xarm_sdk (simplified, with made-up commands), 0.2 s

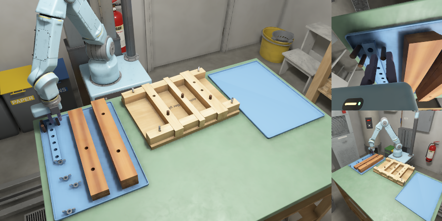R 358 -266 42, 0 0 -100, -7 100 0, 21. Base. Camera 1234 -187 821, -66 30 -69, 41 91 0
arm.set_servo_cartesian([358.1, -265.8, 42.0, 179.9, 0.0, -175.8])
arm.set_gripper_position(246)
base.move(0.0, 0.0, 0.0)

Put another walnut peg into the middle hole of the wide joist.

arm.set_servo_cartesian([358.1, -267.3, 40.3, 180.0, 0.1, -175.9])
base.move(0.0, 0.1, 0.0)
